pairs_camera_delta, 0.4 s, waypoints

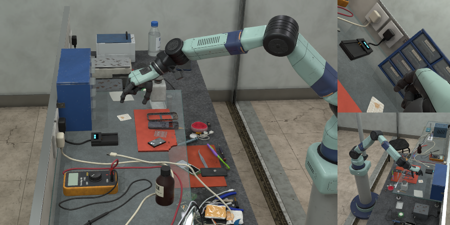R -126 -43 2019, -32 81 49, -87 -5 -48, 49, tips 15 3 124, 15 91 125, 6 44 74, -10 40 66, -22 39 59. Camera 1022, 3 -87 -49

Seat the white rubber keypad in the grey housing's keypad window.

position x=-40 y=+13 z=+3 rotation rx=-8.6 ry=+9.1 rz=+7.9 grip=+1 thumb thumb_x=+0 thumb_y=-1 thumb_z=+0 index index_x=+0 index_y=+0 index_z=+0 middle middle_x=+0 middle_y=+0 middle_z=+0 ring ring_x=+0 ring_y=+0 ring_z=+0 little little_x=+0 little_y=+0 little_z=+0
